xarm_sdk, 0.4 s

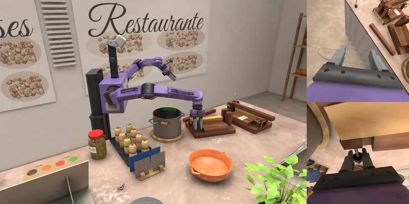R 652 -374 79, 0 -38 -92, 97 21 -9, 27. L 544 210 268, 70 -10 -71, -14 -99 0, 70. Base. Camera 383 -1591 752, -2 93 -37, 100 1 -3
right.set_servo_cartesian([651.5, -374.1, 79.3, -174.5, 21.9, 104.3])
right.set_gripper_position(242)
left.set_servo_cartesian([543.9, 209.5, 268.4, 179.8, -44.8, -7.6])
left.set_gripper_position(631)
base.move(0.0, 0.0, 0.0)

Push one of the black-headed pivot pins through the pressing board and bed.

right.set_servo_cartesian([648.3, -361.5, 78.2, -174.5, 22.1, 104.3])
right.set_gripper_position(152)
left.set_servo_cartesian([544.3, 209.5, 268.2, 179.8, -44.8, -7.6])
